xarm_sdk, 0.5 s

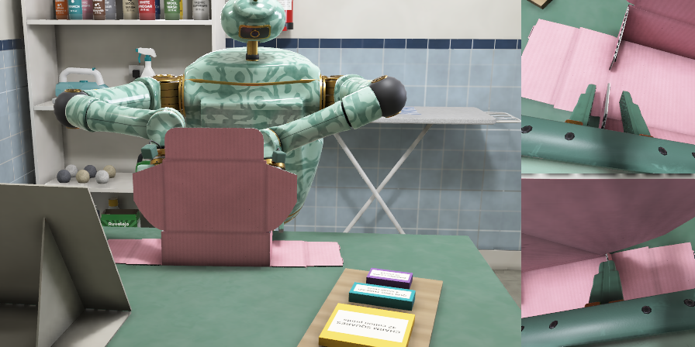R 608 -168 82, 46 2 -89, 1 -100 -2, 0. L 511 53 45, 64 1 -77, 1 -100 -1, 35. Base. Camera 1890 57 500, -97 -2 -24, -2 100 0
right.set_servo_cartesian([607.8, -167.5, 82.3, -178.8, -27.1, -0.3])
right.set_gripper_position(0)
left.set_servo_cartesian([511.0, 53.2, 45.4, -179.5, -40.0, 0.2])
left.set_gripper_position(273)
base.move(0.0, 0.0, 0.0)

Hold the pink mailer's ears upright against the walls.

right.set_servo_cartesian([609.2, -168.1, 73.2, -178.9, -26.5, -0.2])
left.set_servo_cartesian([527.1, 55.8, 30.3, -179.5, -40.0, -1.3])
base.move(-0.1, 0.0, 0.0)
